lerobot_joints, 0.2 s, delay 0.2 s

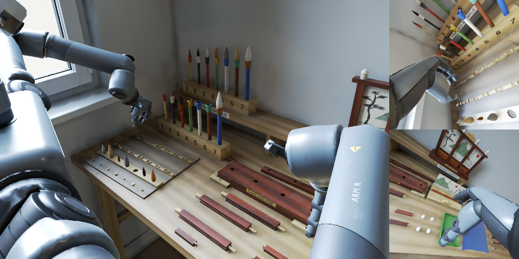R joints 40 93 -31 112 -103 63 -144, 538 -279 263, 0 0 -100, 100 0 0, 96, tips 17 -13 122, 29 106 123, 6 107 125, -18 107 121. L joints 49 115 -65 122 -122 63 -114, 428 470 168, -16 27 -95, -85 -53 -1, 22, tips 16 -28 123, 25 -66 125, 6 -66 124, -13 -40 67. Torso joints 649. Base. Camera 113 -542 711, 41 77 -49, 87 -49 -5
{"right_j1.pos": 39.8, "right_j2.pos": 92.6, "right_j3.pos": -31.1, "right_j4.pos": 111.9, "right_j5.pos": -102.8, "right_j6.pos": 63.1, "right_j7.pos": -143.8, "right_grip.pos": 100, "right_thumb_x.pos": 16.8, "right_thumb_y.pos": -12.7, "right_thumb_z.pos": 121.9, "right_index_x.pos": 29.1, "right_index_y.pos": 106.0, "right_index_z.pos": 123.5, "right_middle_x.pos": 5.6, "right_middle_y.pos": 107.0, "right_middle_z.pos": 124.6, "right_ring_x.pos": -18.0, "right_ring_y.pos": 106.8, "right_ring_z.pos": 121.1, "left_j1.pos": 49.4, "left_j2.pos": 115.1, "left_j3.pos": -65.1, "left_j4.pos": 121.9, "left_j5.pos": -122.4, "left_j6.pos": 63.1, "left_j7.pos": -113.8, "left_grip.pos": 23, "left_thumb_x.pos": 16.3, "left_thumb_y.pos": -27.5, "left_thumb_z.pos": 123.2, "left_index_x.pos": 25.2, "left_index_y.pos": -66.0, "left_index_z.pos": 124.7, "left_middle_x.pos": 5.6, "left_middle_y.pos": -66.0, "left_middle_z.pos": 124.3, "left_ring_x.pos": -13.1, "left_ring_y.pos": -40.2, "left_ring_z.pos": 66.6, "t1.pos": 649.3, "forward.pos": 0.0, "left.pos": 0.0, "turn_left.pos": 0.0}

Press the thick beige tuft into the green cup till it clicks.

{"right_j1.pos": 39.9, "right_j2.pos": 92.6, "right_j3.pos": -31.1, "right_j4.pos": 112.0, "right_j5.pos": -102.9, "right_j6.pos": 63.2, "right_j7.pos": -143.8, "right_grip.pos": 100, "right_thumb_x.pos": 16.8, "right_thumb_y.pos": -12.7, "right_thumb_z.pos": 121.9, "right_index_x.pos": 29.1, "right_index_y.pos": 105.9, "right_index_z.pos": 123.5, "right_middle_x.pos": 5.6, "right_middle_y.pos": 107.0, "right_middle_z.pos": 124.6, "right_ring_x.pos": -18.0, "right_ring_y.pos": 106.8, "right_ring_z.pos": 121.1, "left_j1.pos": 41.4, "left_j2.pos": 123.7, "left_j3.pos": -72.4, "left_j4.pos": 126.6, "left_j5.pos": -130.8, "left_j6.pos": 50.9, "left_j7.pos": -104.6, "left_grip.pos": 23, "left_thumb_x.pos": 16.4, "left_thumb_y.pos": -27.3, "left_thumb_z.pos": 123.3, "left_index_x.pos": 25.0, "left_index_y.pos": -65.7, "left_index_z.pos": 124.7, "left_middle_x.pos": 5.6, "left_middle_y.pos": -66.1, "left_middle_z.pos": 124.4, "left_ring_x.pos": -13.1, "left_ring_y.pos": -40.2, "left_ring_z.pos": 66.7, "t1.pos": 649.3, "forward.pos": 0.0, "left.pos": 0.0, "turn_left.pos": 0.0}
